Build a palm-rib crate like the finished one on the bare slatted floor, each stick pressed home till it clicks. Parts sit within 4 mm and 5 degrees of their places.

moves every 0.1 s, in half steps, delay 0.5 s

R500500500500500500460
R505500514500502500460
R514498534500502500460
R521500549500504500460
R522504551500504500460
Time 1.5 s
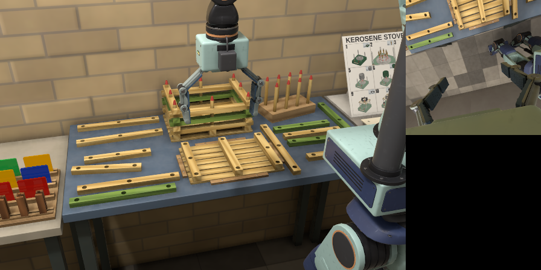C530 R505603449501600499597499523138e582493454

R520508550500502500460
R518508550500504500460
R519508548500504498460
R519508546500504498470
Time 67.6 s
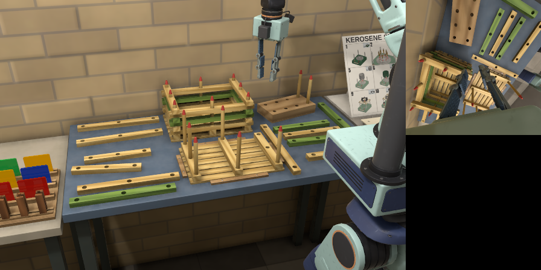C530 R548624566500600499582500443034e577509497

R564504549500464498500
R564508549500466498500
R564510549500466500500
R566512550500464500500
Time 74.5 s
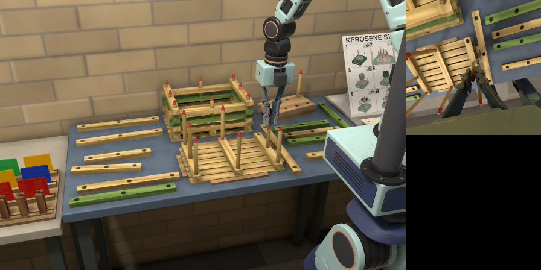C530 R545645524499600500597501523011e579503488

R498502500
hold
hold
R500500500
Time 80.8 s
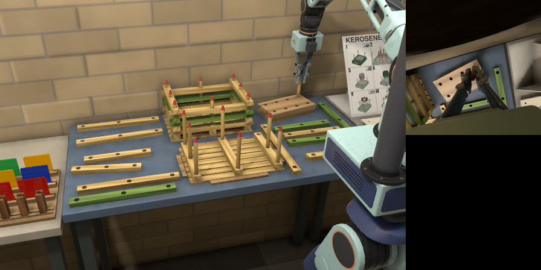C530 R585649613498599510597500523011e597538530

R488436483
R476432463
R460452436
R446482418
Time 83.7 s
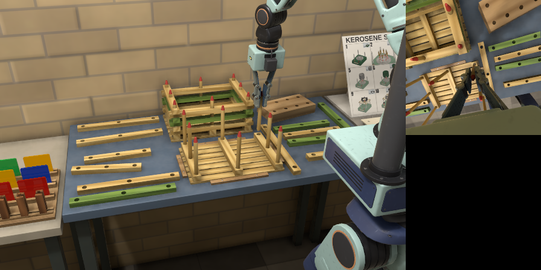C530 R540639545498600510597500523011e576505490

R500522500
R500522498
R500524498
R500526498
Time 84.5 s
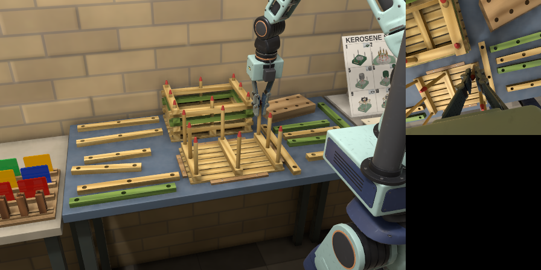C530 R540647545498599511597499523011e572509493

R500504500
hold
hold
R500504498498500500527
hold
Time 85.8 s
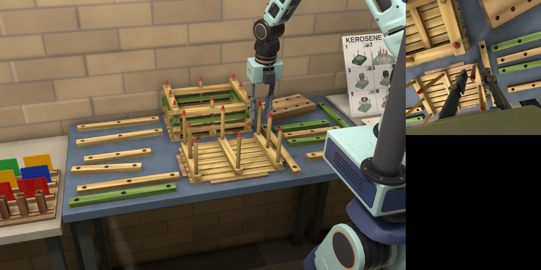C530 R540649545498599510597499523038e572510494

R491406496500496500500
R473418485500488500500
R450442469498478500500
R430472458499470498500
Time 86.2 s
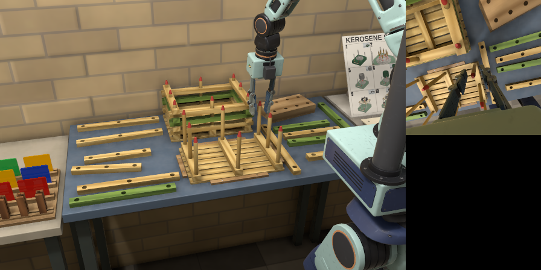C530 R540643545498599510597499523038e573508492

R421494453499464498500
R418506450496462499500
R418508450496462499500
R418510450498464500500
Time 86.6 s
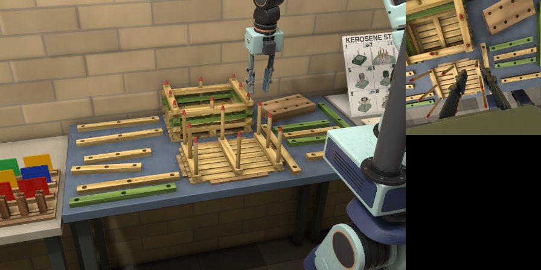C530 R536625543497599510596500529038e580500483

R420510451498464500500
R420512451498464500500
R418514450498462500500
R421514451498464500500
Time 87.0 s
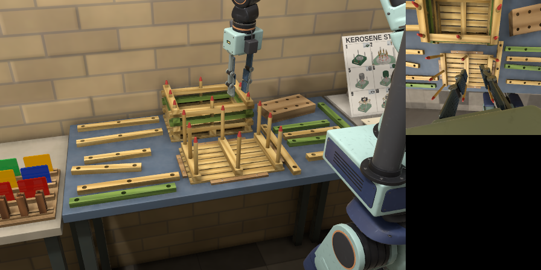C530 R518623532496600507584499554038e576501481

R421514451498464500500
R420516451498464500500
R418520450499464498500
R421522451499464498500
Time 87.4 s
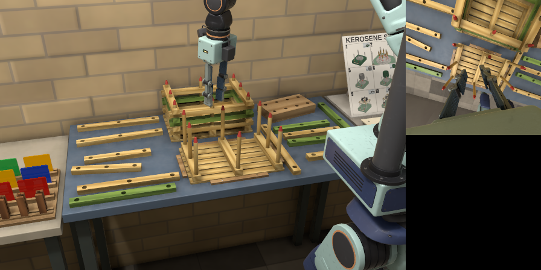C530 R500626521496600505566499575038e568506482

R421524451498464500500
R421526453500464500500
R420532451500464500500
R421538451500464498500
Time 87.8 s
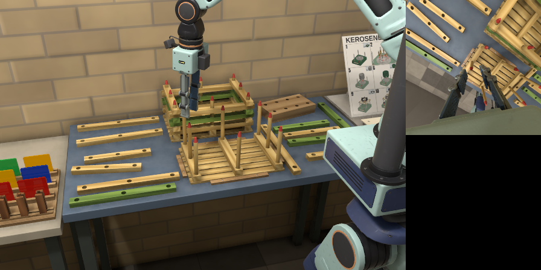C530 R482629511496600502542500591038e558513483

R423546454500464498500
R425554454498466500500
R439556464500472500500
R455552474500480500500
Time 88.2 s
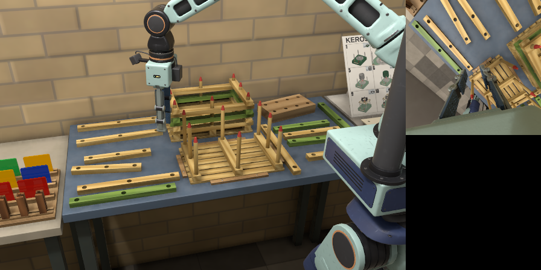C530 R467634501498600500518500598038e545525483

R468546482500486502500
R478548488501490502500
R485548492501494502500
R490544498
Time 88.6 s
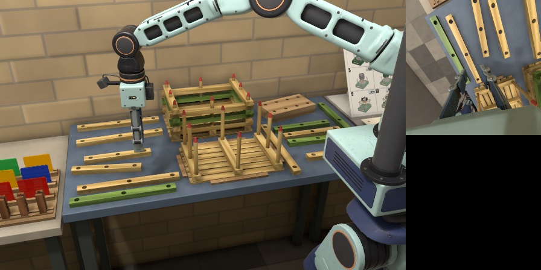C530 R448645490501600499488501599038e532544479

R494532499500498500500
hold
hold
hold
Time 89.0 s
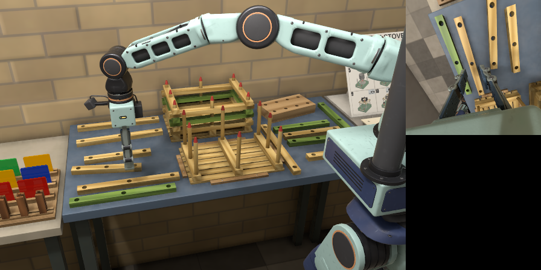C530 R442656486501600500478500598038e525560476

hold
hold
R500512498
R501526496500500502500
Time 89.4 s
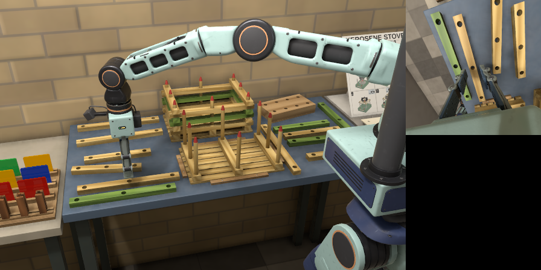C530 R441662485501600500477501597038e524567475

R501534496
R500532500
R500530500
R500526500
R500516500
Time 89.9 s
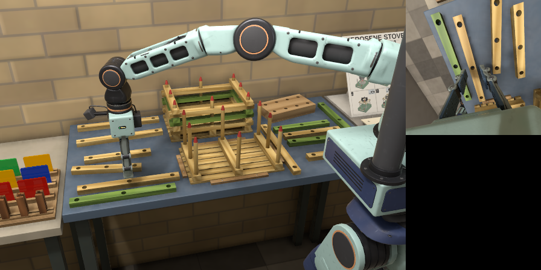C530 R441663485501600500477500597038e524567475

hold
hold
hold
R500500500500500500462
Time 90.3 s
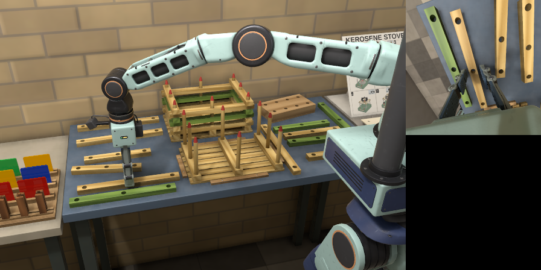C530 R441670485500600499477501597038e524571475

hold
hold
hold
hold
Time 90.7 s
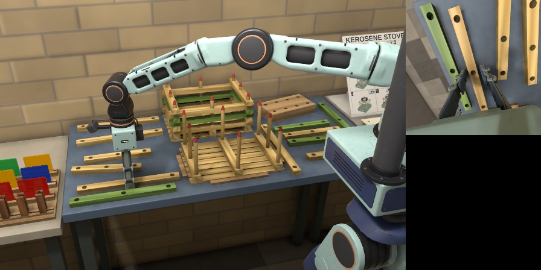C530 R441672485500600500477500597038e523572475

hold
hold
hold
R498474500
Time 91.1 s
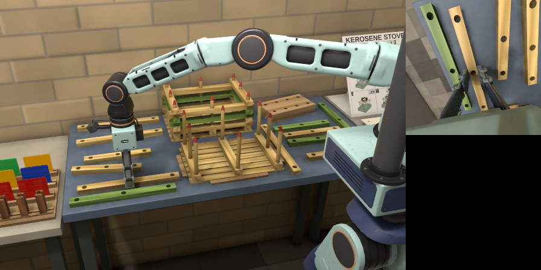C530 R441672485500600500477500597024e523572475

R498446500
R500418500
R504402501
R509394506
R517398513
R534408527
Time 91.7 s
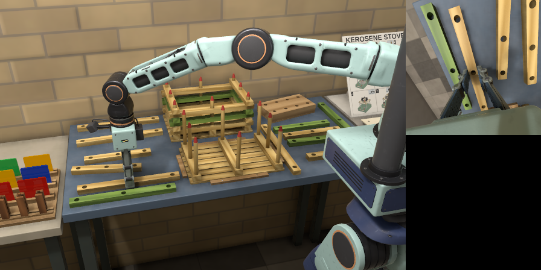C530 R441670485500600500477500597023e524571475

R554422540
R567440552
R576456558
R581472562
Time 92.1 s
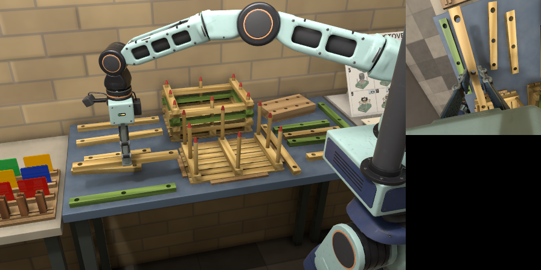C530 R442650485500600500477500597023e526557475

R583482564
R584490567
R583496564500498498500
R585500565
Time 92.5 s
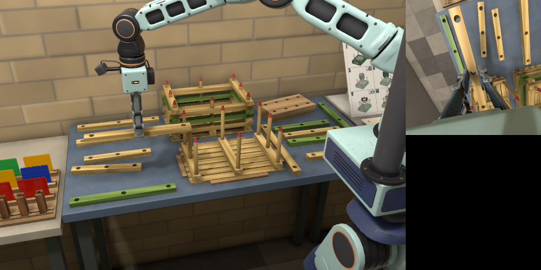C530 R452633494499600500477500597023e536537481

R584502567
R584502567
R584502567
R583504564
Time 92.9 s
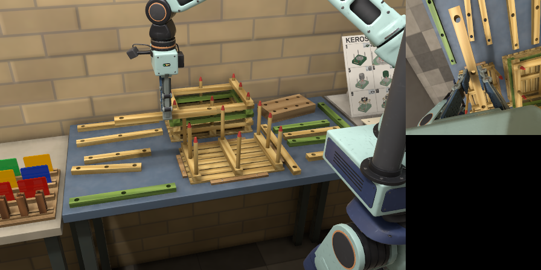C530 R471628508499600499477501597023e550523488

R579506561
R564510549
R545512534500500498500
R522506518
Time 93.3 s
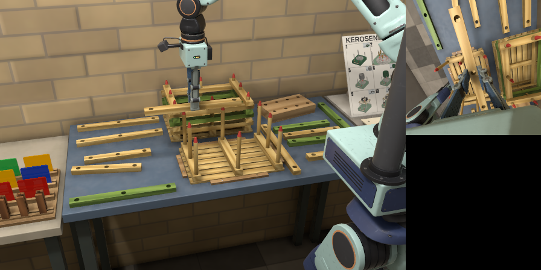C530 R490628522500600499476500597023e562516493

hold
R500500500
R500500500
hold
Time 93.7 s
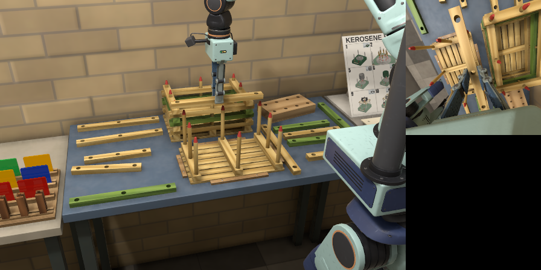C530 R506630535499600499476501597023e571513498

hold
R498508500
R498518500
R500524500
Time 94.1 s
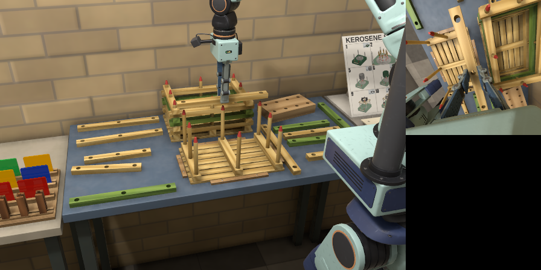C530 R509631537500600500476501597023e572513499

R500526500
R500530500
R500532500
R500542500500500502500
R500552500
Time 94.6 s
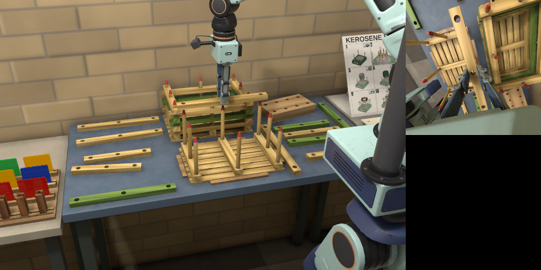C530 R509633537500600499476501597023e571514499

R500554500
R500556498
R500556498
R500552500
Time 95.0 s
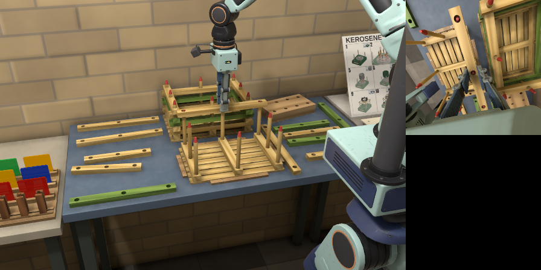C530 R509639537500600499476501597023e570516501

R500548500
R500542500
R500532500
R500520500
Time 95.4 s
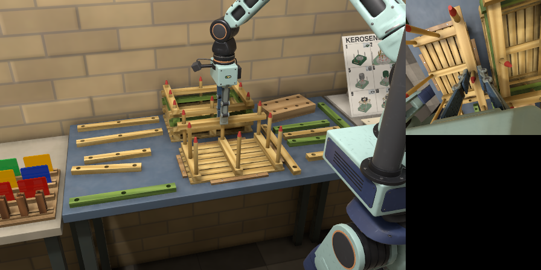C530 R509651537500600499477501597023e566522505

R500508500
hold
hold
R500502500500500500514
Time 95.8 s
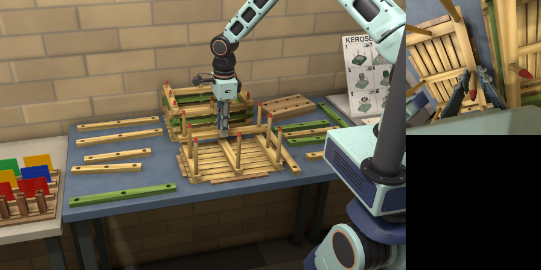C530 R510661537500600499476501597023e563528508

hold
R500502500
hold
R500486500
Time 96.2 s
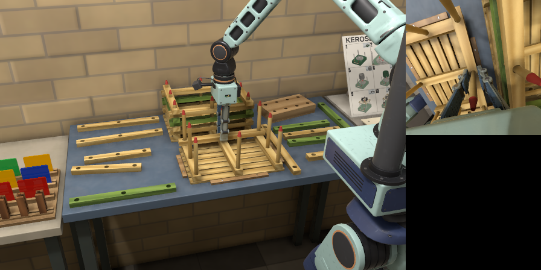C530 R510664537500600499477501597023e562530508

R500462500
R502434499
R502410499500502500500
R506398500498508500500
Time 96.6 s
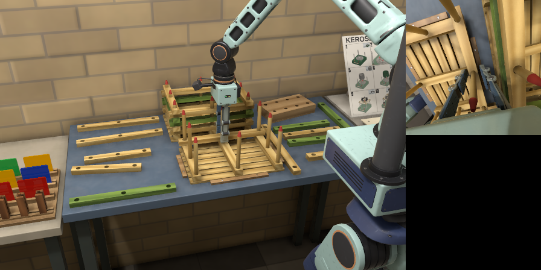C530 R510665537500600499477501597038e562530509

R515396500497514497500
R521398499496520499500
R530404497496528499500
R536418497494534499500
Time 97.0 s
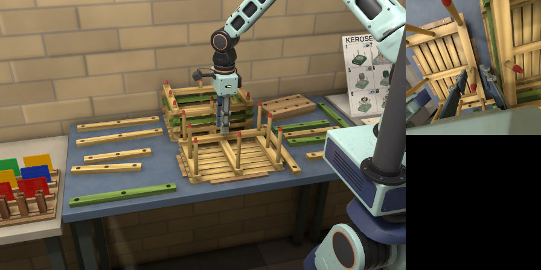C530 R510654537499600499477500597038e564525506

R538434497494536499500
R540446498494536499500
R538456497494536499500
R538464495494536500500
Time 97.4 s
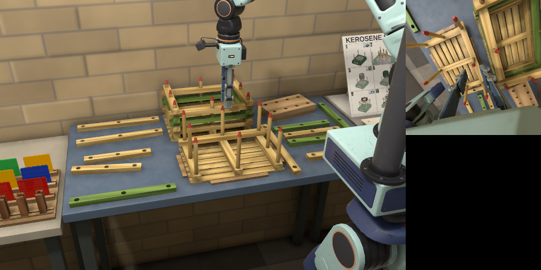C530 R513631537499600498489502599038e573513499

R538470497494536500500
R538474497494536500500
R536478497496536501500
R538480497496536501500
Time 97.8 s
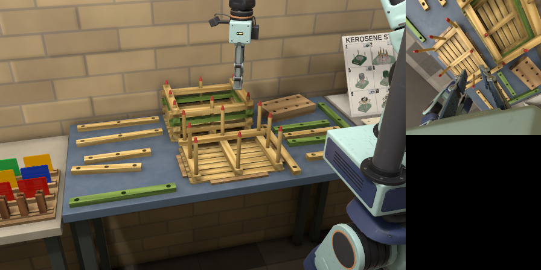C530 R521617536499600494517506598038e581504492

R538484495495536503500
R538488497495536503500
R538492497496536501500
R538496497495536503500
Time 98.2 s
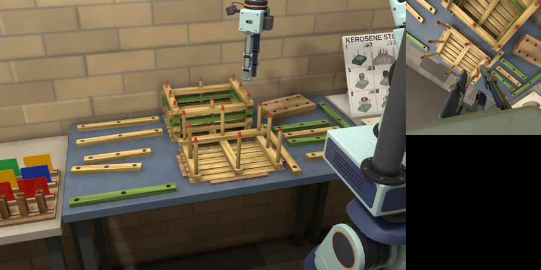C530 R530610535496599491543510590038e587500487

R538502497495536503500
R538512497497536503500
R538524497497536503500
R538538497497536503500
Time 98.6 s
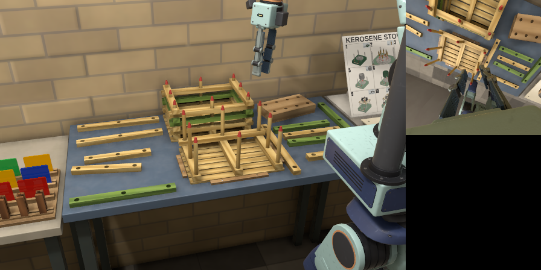C530 R538607534491599490566514574038e593496482

R536558497497534503500
R532578498497530503500
R525594498499524504500
R517604498500518502500
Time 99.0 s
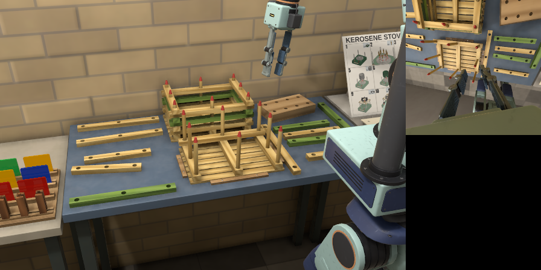C530 R546609533485598490584518552038e597494477

R509604498500510502500
R504606499
R502604500502502500500
R500590500
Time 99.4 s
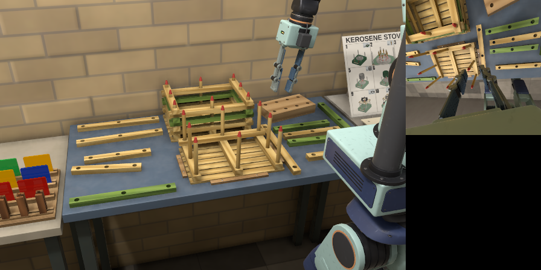C530 R554623533480598493593521529038e598494480

R500570500
R500544500
R500518500
hold
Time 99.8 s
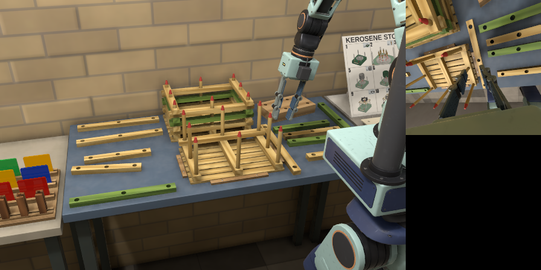C530 R556647532479598493595522523038e595502495

hold
hold
hold
R500512500
